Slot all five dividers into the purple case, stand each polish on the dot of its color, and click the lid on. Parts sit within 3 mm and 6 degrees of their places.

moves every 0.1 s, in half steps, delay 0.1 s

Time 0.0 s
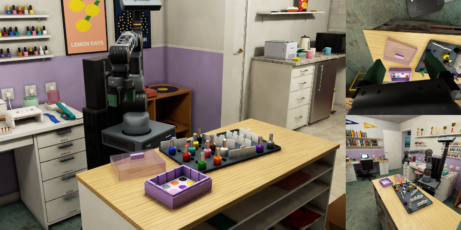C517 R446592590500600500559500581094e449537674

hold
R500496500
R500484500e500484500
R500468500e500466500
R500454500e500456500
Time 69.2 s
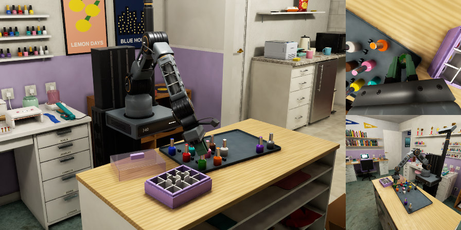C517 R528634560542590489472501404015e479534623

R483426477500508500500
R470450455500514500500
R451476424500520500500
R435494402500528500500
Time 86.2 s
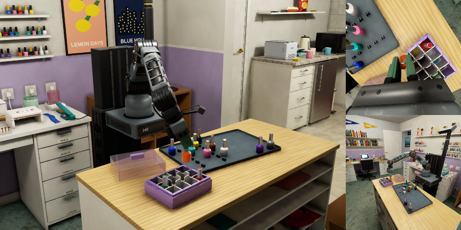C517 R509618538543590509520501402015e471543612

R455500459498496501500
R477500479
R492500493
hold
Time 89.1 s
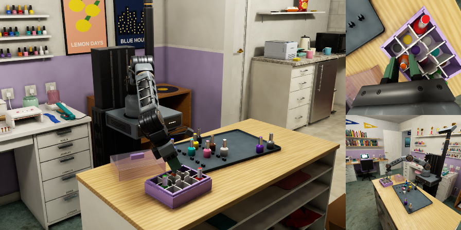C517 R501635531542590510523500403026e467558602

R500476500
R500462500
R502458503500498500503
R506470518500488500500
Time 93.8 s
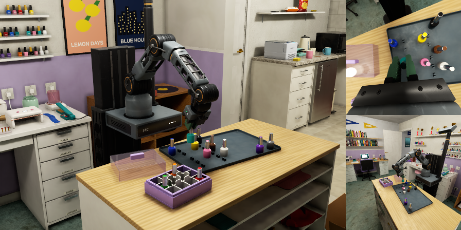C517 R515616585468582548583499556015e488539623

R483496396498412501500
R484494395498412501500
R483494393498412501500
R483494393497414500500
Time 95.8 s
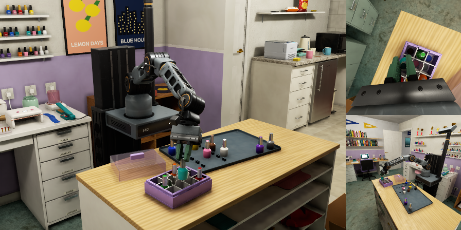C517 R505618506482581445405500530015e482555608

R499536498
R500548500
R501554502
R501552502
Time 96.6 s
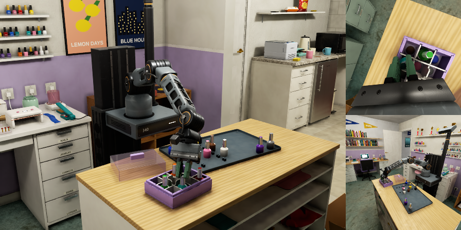C517 R505634506482582446405499530015e483562605

hold
hold
R498500501500500500511
hold
hold
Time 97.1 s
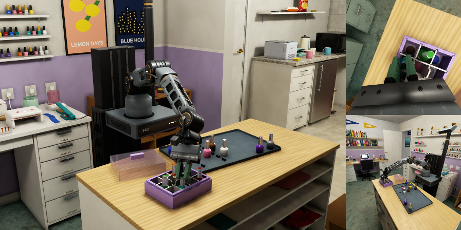C517 R505634506482582445405499530017e483563605

hold
hold
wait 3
R502486499
R502472499
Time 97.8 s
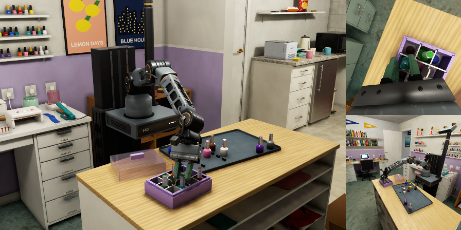C517 R505634506482582446405499530026e483562605

R501460502
R502458506500500500503
R508472524
R516490545502502499500
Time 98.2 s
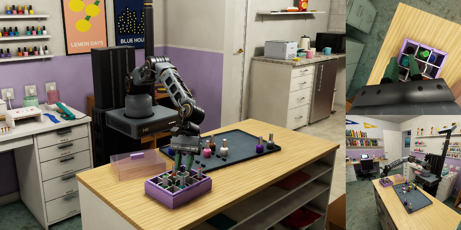C517 R505626507482582445405499530026e483558607

R527500577504504499500
R536502603506506498500
R540502617508506497500
R542504623508506497500
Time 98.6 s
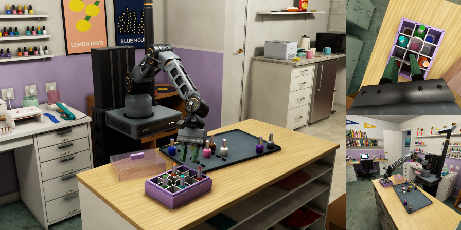C517 R512626525482584448406500533029e485547615

R542504623509508498500
R543504625509508498500
R543504625508506497500
R542504623508506497500
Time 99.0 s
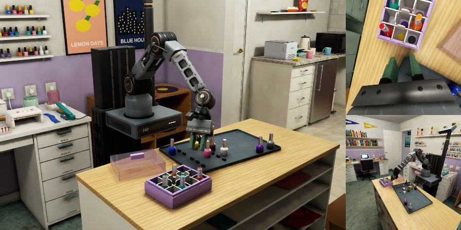C517 R521627552481586453407500538029e488535627

R542504623510508497500
R543504622510508497500
R539504610508506497500
R532504593506506498500
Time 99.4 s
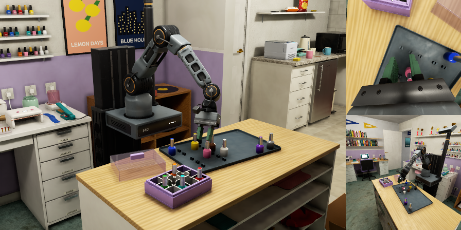C517 R530627578481589459409500542029e491529639

R521502562
R511502532
R506502511502500499500
hold
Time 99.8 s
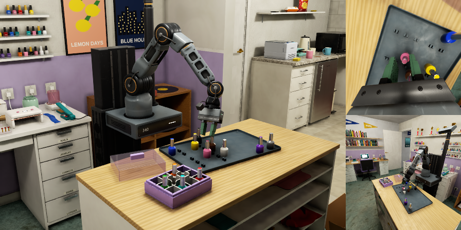C517 R534628589481590461410500544029e493527645

hold
R500506500
R500516500
R500532500
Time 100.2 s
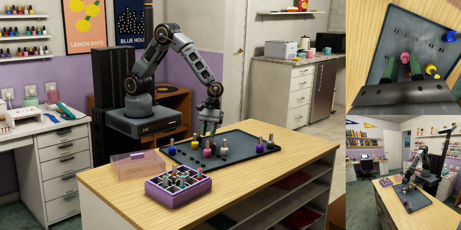C517 R534629589481590461410500544029e493527645

R500540500
R500534500
R500522500
R500510500
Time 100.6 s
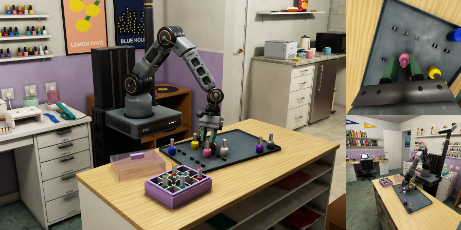C517 R534636589481590462410500544029e496530643

hold
hold
R500500500502500499471
hold
hold
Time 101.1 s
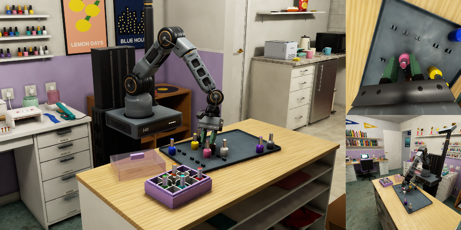C517 R534637589481591462410500544029e497531642

hold
hold
hold
hold
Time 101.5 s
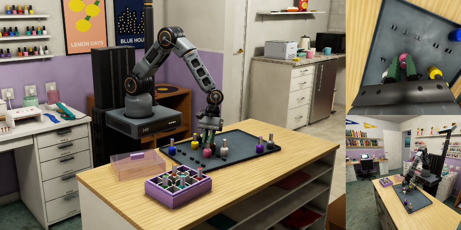C517 R534637589481591462410500544015e497531642

hold
R497488500
R497472500
R499444498
R499424496
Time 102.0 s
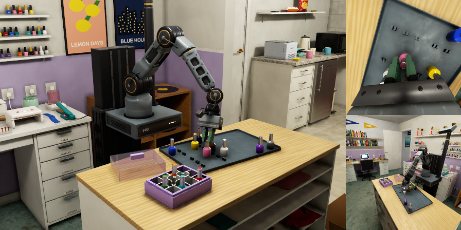C517 R534634589481591462410500544015e495529643

R491428482
R481446461
R469466431
R457482408498502501500
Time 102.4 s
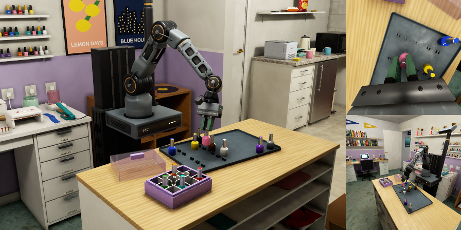C517 R532620585482591462410500544015e489524646

R449488394
R448490389
R448488386
R447488385
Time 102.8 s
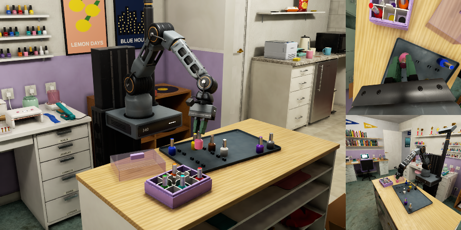C517 R522617564481591462411500545015e485527637

R446488386
R446488386500502500500
R447490388
R448496389
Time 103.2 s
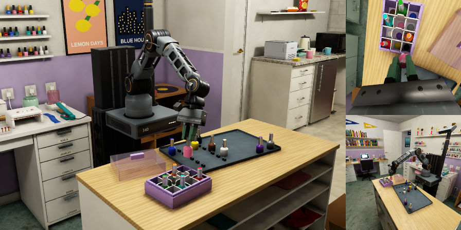C517 R510614539481591463411500545015e482534624

R454512400
R461526417
R475526446
R488520474
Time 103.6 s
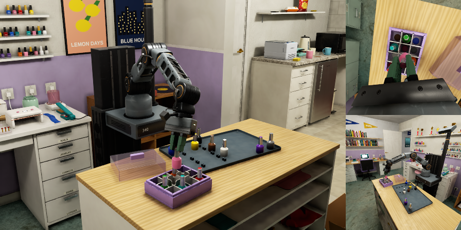C517 R499616518481591464411499546015e479547612

R496510491
hold
hold
hold
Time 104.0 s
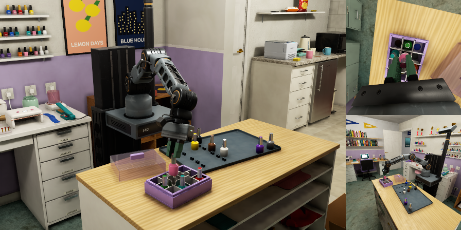C517 R498618514481591463411500545015e479551609

R503506500
R503514500499502498500
R501526502
R501536502
R501542502
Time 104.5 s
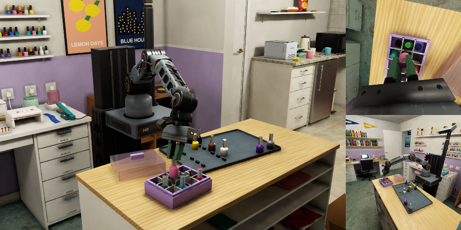C517 R498621514481591462411501546015e479552609

R500544500
R500542500
R500540500
R500530500
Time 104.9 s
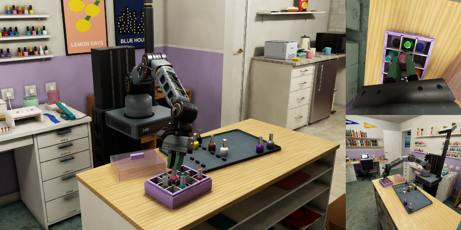C517 R498631514481591463411501546015e480556607

R498518501
R498506501
hold
hold
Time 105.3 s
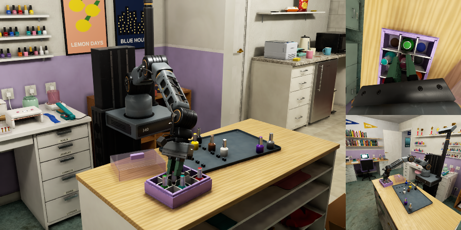C517 R498635514481591462411501546015e480558606

R500500500502500499511
hold
R500500500
hold
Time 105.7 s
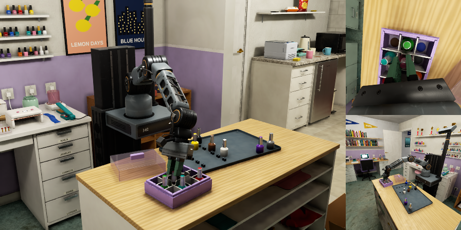C517 R498635514482591463411501546016e480558606

hold
hold
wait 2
R500488500
R500476500
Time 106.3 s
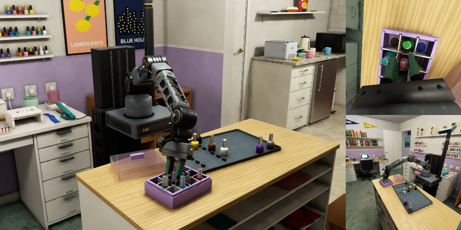C517 R498635514481591463411501546026e480558606

R501462502
R501456504500500500503
R501470519
R500488540
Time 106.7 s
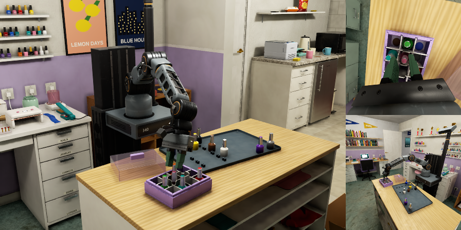C517 R498627515482591463411501546026e479554608

R498498571
R497500597498498501503
R496502615
R496502622
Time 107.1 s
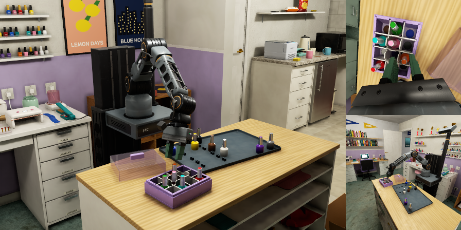C517 R498627532481591462411501545029e479541616

R497502624
R497502624
R497502624
R497502624503498500500
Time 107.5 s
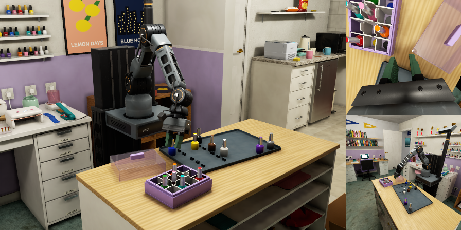C517 R497627559481590461411501545029e477527631

R496502625
R498502621501500502500
R498504608
R497502590
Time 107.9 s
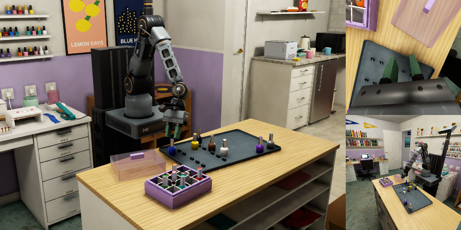C517 R497628585481590461410500544029e474518646

R497502557
R499502528
R500502510
hold
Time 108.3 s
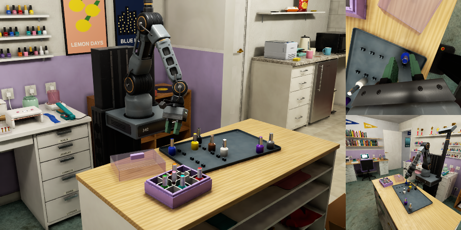C517 R496628596481590462410500545029e472516653

hold
hold
R502508499
R499516498
R499530498
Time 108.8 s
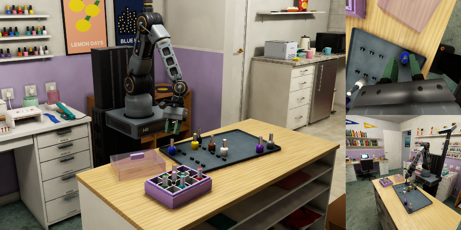C517 R496629596481590462411500545029e473516652

R500540500
R501534502
R501522502
hold
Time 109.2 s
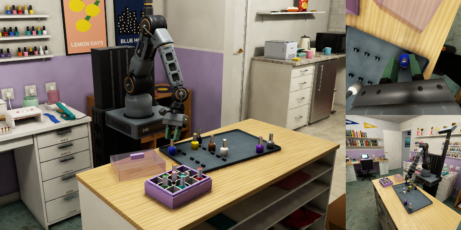C517 R496636596481590462411500545029e477518648

hold
hold
R500500500500500500471
hold
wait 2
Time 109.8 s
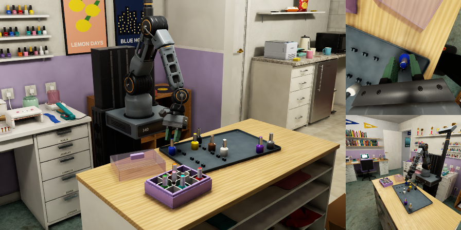C517 R496637596481590462411500545029e478519647

hold
hold
hold
hold
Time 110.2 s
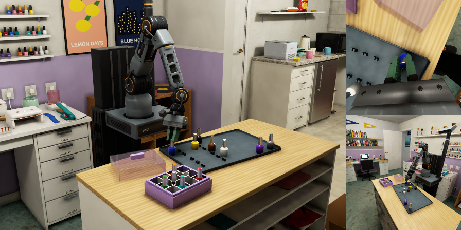C517 R496637596481590462411500545015e478519647

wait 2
R499488498
R499472498
R499444498
R499424496
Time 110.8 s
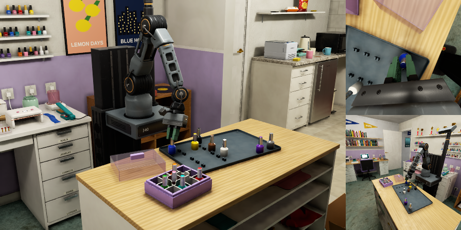C517 R496634596481590462411500545015e476518649

R496426481
R492444459
R491470427
R486490401
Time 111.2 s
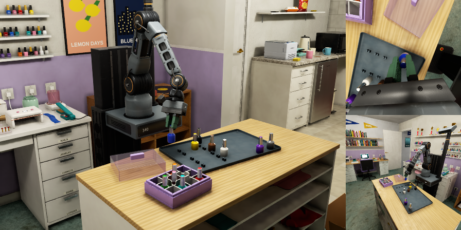C517 R495620592481591462410500545015e468514656

R482500384
R482500379
R481500377
R481500377
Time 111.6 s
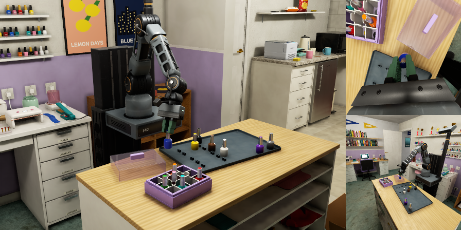C517 R492618568481591463411500545015e471518643

R481502377497502500500
R481502377
R483502376
R482500379
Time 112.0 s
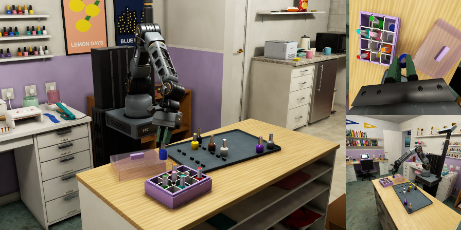C517 R488618542481591463411500546015e472528627

R483502393
R486502411
R492502442
R496500471
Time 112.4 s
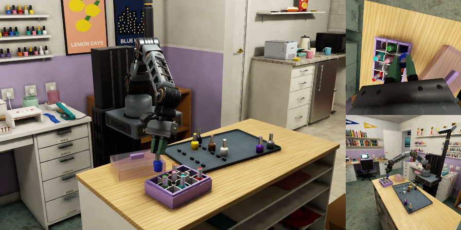C517 R484618519481591463411500545015e472542613

hold
R500498497
hold
hold
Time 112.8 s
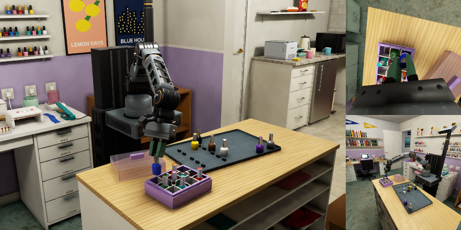C517 R483618515481591462411500545015e472545611

R501506502500502500500
R501514502
R501528502
R498538501
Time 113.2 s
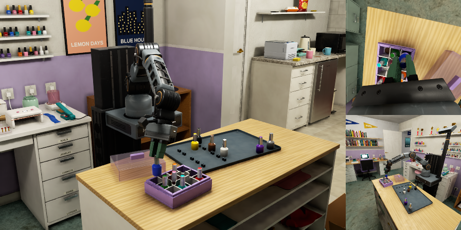C517 R483620515481591462411500546015e472546610

R500542500499500498500
R500542500
R500542500
R500540500
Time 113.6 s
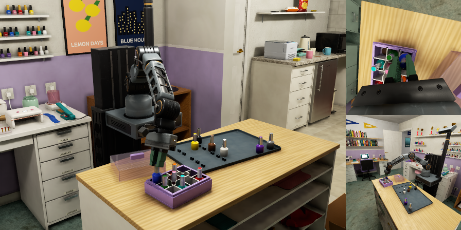C517 R483629515481591462411501546015e472549608

R501530502
R501518502
hold
hold
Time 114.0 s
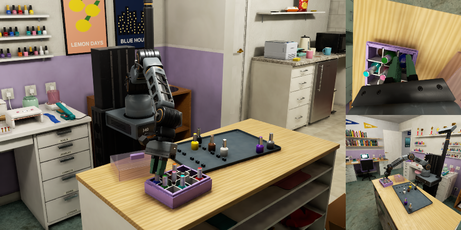C517 R483635515481591462411501546015e473552607

hold
R498500501502500499511
hold
R500500500500500500500
hold
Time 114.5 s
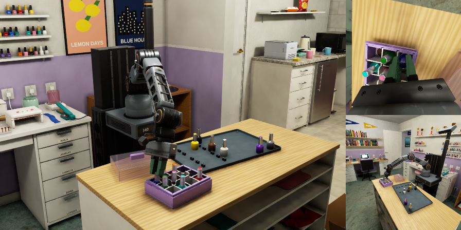C517 R483635515482591463411501546015e473552607

hold
hold
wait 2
R499488498
R500472500
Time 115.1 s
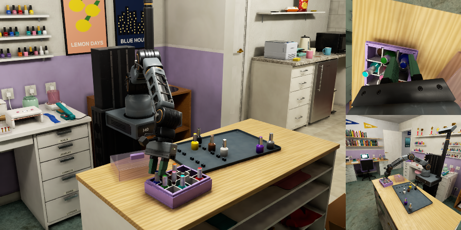C517 R483635515481591462411501546026e473552607

R501460502
R505458504500500500503
R519472519498500501500
R536490538
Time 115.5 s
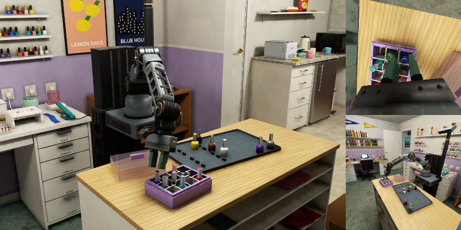C517 R484628516482591462411501546026e473548609

R558498564497500502500
R576500583495500504503
R585500594495498504500
R587500597495498504500
